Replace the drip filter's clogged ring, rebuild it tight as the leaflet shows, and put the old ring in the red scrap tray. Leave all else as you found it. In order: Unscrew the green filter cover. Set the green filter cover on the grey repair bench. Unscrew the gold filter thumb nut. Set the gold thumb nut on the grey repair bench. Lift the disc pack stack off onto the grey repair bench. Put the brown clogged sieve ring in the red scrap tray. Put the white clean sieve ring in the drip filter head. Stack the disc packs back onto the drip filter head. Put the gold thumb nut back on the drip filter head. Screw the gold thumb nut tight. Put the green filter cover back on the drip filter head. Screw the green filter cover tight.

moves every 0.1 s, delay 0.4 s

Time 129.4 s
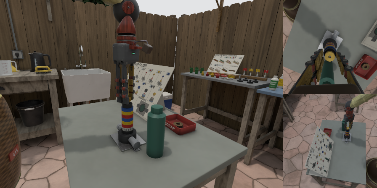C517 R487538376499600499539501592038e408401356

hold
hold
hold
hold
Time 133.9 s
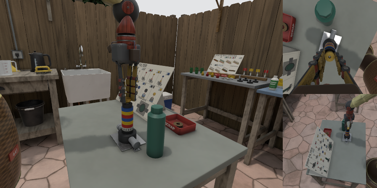C517 R487538375500600499429499430027e408401356

R500500499500560499500
R500500499500560499500
R500500499500560499500
R500500499500547500500
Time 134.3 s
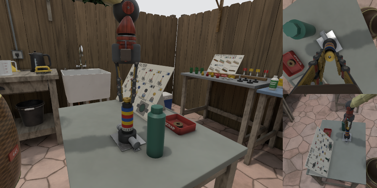C517 R487538375499600500400499505027e408401356

R500500498500525500500
hold
hold
hold
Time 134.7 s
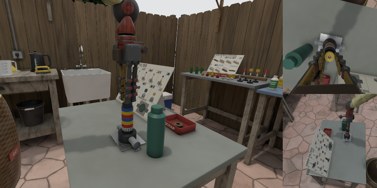C517 R487538376499600500437500578027e408401356

R499499499500500500500
hold
hold
hold
R499498499
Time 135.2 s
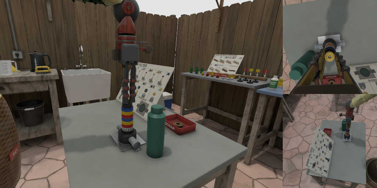C517 R487538376499600500456500590027e408401356

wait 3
R499499499500500500511
R500500498500500499500
hold
R500500498500496500500
R500500498500476500500
R500499499500455500500
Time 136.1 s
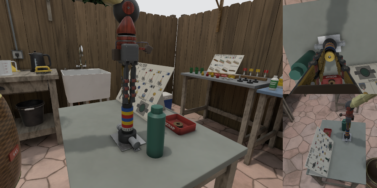C517 R487538376499600500456500590027e408401356

R499498499500443500500
R498498499500441500500
R499498499500441500500
R499498499500441500500
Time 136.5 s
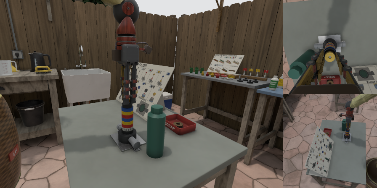C517 R487538375499600500445500584037e408401356

R500498499500441500500
R499498499500440500500
R499499499500440500500
R499498499500441500500
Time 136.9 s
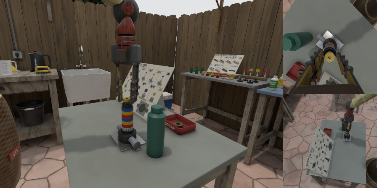C517 R487538375500600499402500518038e408401356

R499498499500441500500
R500498499500441500500
R499499499500441500500
R499499499500441500500
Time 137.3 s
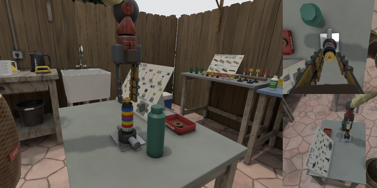C517 R487538375500600499421499439038e408401356

R499498499500440500500
R500498499500440500500
R500498499500441500500
R499499499500441500500
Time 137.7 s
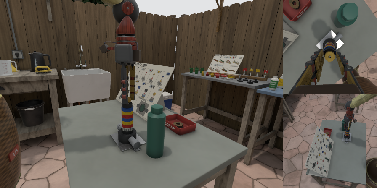C517 R487538375500600500492500400038e408401356

R499498499500441500500
R499498499500441500500
R499498499500441500500
R499499499500441500500
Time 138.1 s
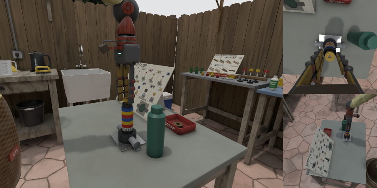C517 R487538375500600500569500427038e408401356

R499499499500440499500
R499498499500440499500
R499498499500441500500
R499498499500441500500
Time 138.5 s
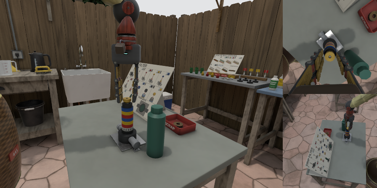C517 R487538375499600500599501512038e408401356

R500498499500441500500
R499498499500444500500
R499498499500464500500
R499499499500485500500
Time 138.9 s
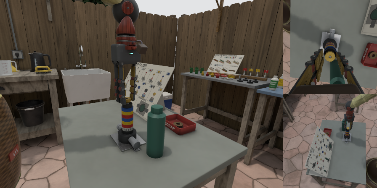C517 R487538375500600500565500576038e408401356

hold
hold
hold
R499498499500501500462
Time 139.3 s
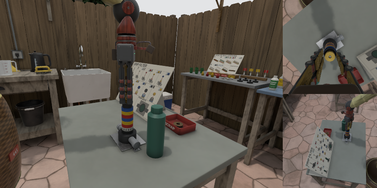C517 R487538375499600500499500600038e408401356

hold
hold
R499499499500504500500
R499499499500523499500
R499499499500544499500
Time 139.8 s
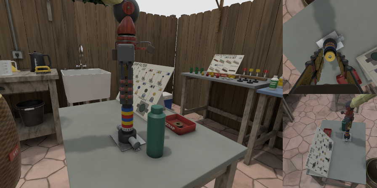C517 R487538375499600499497501600038e408401356

R499499499501556500500
R499499499501559500500
R499499499500560500500
R499499499500560500500
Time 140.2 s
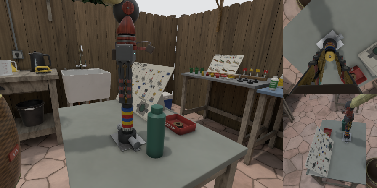C517 R487538376500600499518501598028e408401356

R499499499501559500500
R499499499501559500500
R499499499500560500500
R499499499500560500500
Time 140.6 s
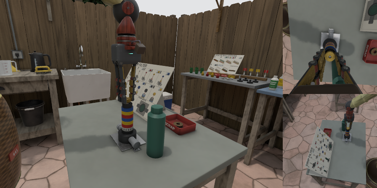C517 R487538376500600499585501553027e408401356

R499499499500559500500
R499499499500559500500
R499499499500559499500
R499499499500560499500
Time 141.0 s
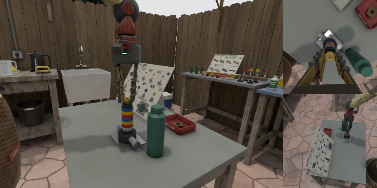C517 R487538376499600499596500473027e408401356

R499499499500560500500
R499500499500559500500
R499500499500559499500
R499500499500559500500
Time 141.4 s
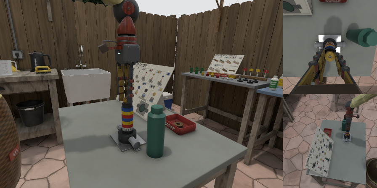C517 R487538376500600500545500411027e408401356

R499500499500560500500
R499500499500560500500
R499500499500559500500
R499500499500559499500
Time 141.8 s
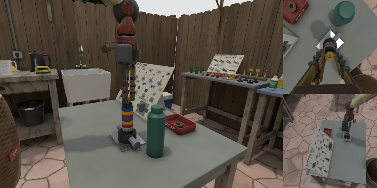C517 R487538376500600499464499407027e408402356

R499500499500559499500
R499500499500559500500
R499500499500560500500
R499500499500560499500
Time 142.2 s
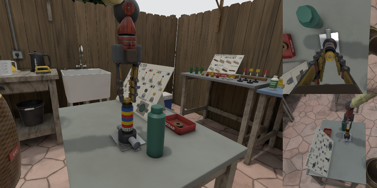C517 R487538376499600500407499464027e408402356

R499500499500559499500
R499500499500555500500
R499500499500536500500
R499500499500515499500
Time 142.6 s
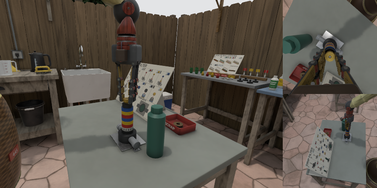C517 R487538376499600500411500546027e408402356

hold
R499500499500500500500
hold
hold
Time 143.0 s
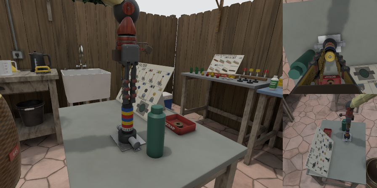C517 R487538376499600500455500589027e408402356

R499498499500500500500
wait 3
R499499499500500500511
R499500499
hold
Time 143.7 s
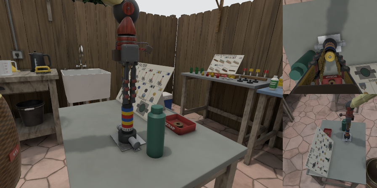C517 R487538376500600500456500590027e408402356

R499500499500495500500
R499499499500476500500
R499498499500455500500
R499498499500443500500
R499498499500441500500
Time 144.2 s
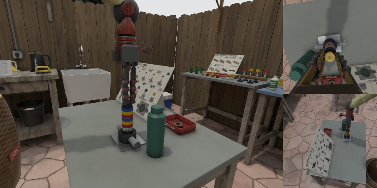C517 R487539375499600500456500590034e408402356

R499498499500441500500
R499498499500441500500
R500498499500441500500
R499499499500441500500
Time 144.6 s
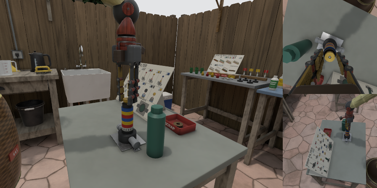C517 R487539376500600499412500547038e408402356

R499499499500440500500
R499498499500440500500
R500498499500441500500
R499498498500441500500
